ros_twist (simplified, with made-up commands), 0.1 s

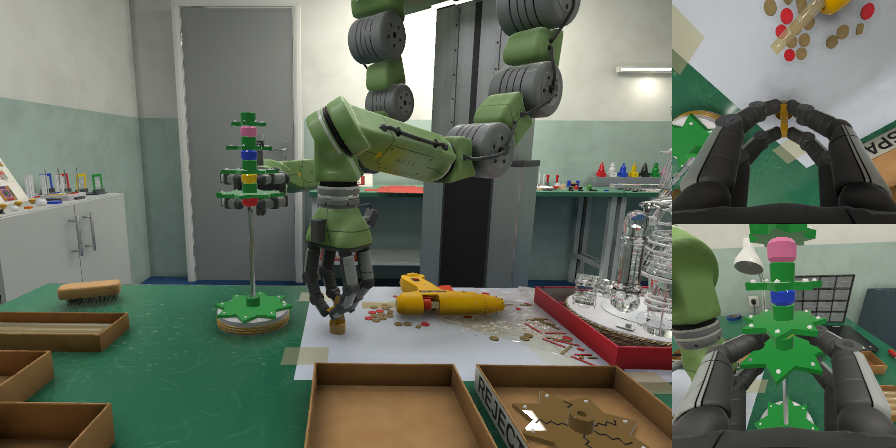R 597 -1 205, 66 75 0, 75 -66 1, 18, tips 19 -17 146, 18 17 146, -18 17 146, -18 -17 147. L 531 121 42, 0 0 -100, -6 100 0, 3, tips 18 9 146, 18 -10 146, -18 -8 146, -18 10 146. Base. Camera 936 532 270, -69 -70 -18, -72 70 1

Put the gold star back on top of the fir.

right_twist: {linear: {x: -0.002, y: -0.001, z: -0.020}, angular: {x: 0.00, y: 0.00, z: 0.00}}
right_gripper: {position: 0.003}
right_thumb: {thumb_x: 0.000, thumb_y: 0.000, thumb_z: 0.000}
right_index: {index_x: 0.000, index_y: 0.003, index_z: 0.009}
right_middle: {middle_x: 0.000, middle_y: 0.000, middle_z: 0.000}
right_ring: {ring_x: 0.000, ring_y: 0.000, ring_z: 0.000}
left_twist: {linear: {x: -0.003, y: -0.001, z: 0.026}, angular: {x: 0.00, y: 0.00, z: 0.00}}
left_gripper: {position: 0.000}
left_thumb: {thumb_x: 0.000, thumb_y: 0.000, thumb_z: 0.000}
left_index: {index_x: 0.000, index_y: 0.000, index_z: 0.000}
left_middle: {middle_x: 0.000, middle_y: 0.000, middle_z: 0.000}
left_ring: {ring_x: 0.000, ring_y: 0.000, ring_z: 0.000}
cmd_vel: {linear: {x: 0.000, y: 0.000}, angular: {z: 0.00}}
